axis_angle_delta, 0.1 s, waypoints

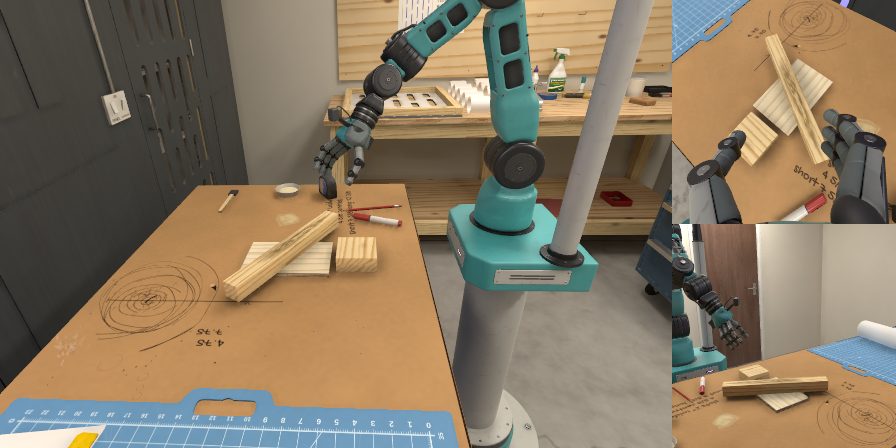R 450 120 190, 46 43 -77, 68 -73 0, 79, tips 0 -48 122, 19 46 123, 0 46 123, -19 47 123. Camera 390 940 506, 7 -88 -48, -100 -6 -3

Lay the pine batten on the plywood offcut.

position: -0.6 -0.2 0.3; rotation: -0.29 0.78 -0.55 0.7; gripper: 8.0; thumb: 0.0 0.0 0.0; index: 0.0 0.0 0.0; middle: 0.0 0.0 0.0; ring: 0.0 0.0 0.0
